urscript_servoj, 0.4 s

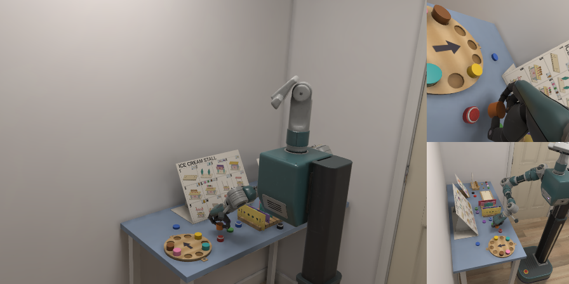R joints 50 33 -88 117 11 -88 64, 453 -35 48, 8 -29 -95, 96 27 0, 15, tips 17 25 106, 17 67 108, 6 44 64, -10 41 57, -22 41 52. Torso joints 751. Base. Camera -730 1030 910, 73 -62 -28, -64 -77 4
servoj([0.8806, 0.5812, -1.5288, 2.0437, 0.1946, -1.5382, 1.1154])
rq_move(215)
set_thumb([0.017, 0.025, 0.106])
set_index([0.017, 0.067, 0.108])
set_middle([0.006, 0.044, 0.064])
set_ring([-0.010, 0.041, 0.057])
set_little([-0.022, 0.041, 0.052])
set_torso([0.751])
set_base([0.000, 0.000, 0.0000])

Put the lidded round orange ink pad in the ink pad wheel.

servoj([0.9144, 0.2209, -1.4551, 1.6919, 0.2260, -1.7161, 1.2126])
rq_move(254)
set_thumb([0.017, 0.031, 0.104])
set_index([0.018, 0.059, 0.104])
set_middle([0.006, 0.045, 0.063])
set_ring([-0.010, 0.042, 0.056])
set_little([-0.022, 0.042, 0.051])
set_base([0.000, 0.000, -0.0004])
